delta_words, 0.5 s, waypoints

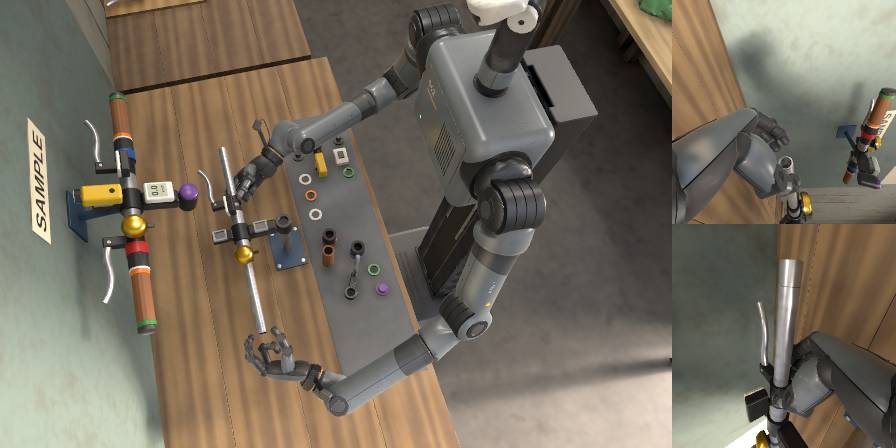R -223 1191 606, -29 -23 -93, -62 78 0, 24, tips 16 27 123, 25 68 124, 6 67 125, -13 41 59. L -130 1191 244, -41 -46 79, 90 -32 29, 45, tips 17 -16 123, 26 -77 125, 6 -77 124, -13 -40 66. Base. Camera 2210, 3 91 41, 100 -3 0

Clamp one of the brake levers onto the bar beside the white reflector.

R right 1 near 7 tipnear 2 cw 5 tipright 1 close 16t505537483i499483495m500478489r500501499 L down 1 near 1 tipaway 0 close 1t500500500i500500500m500499500r500500500 B500500501
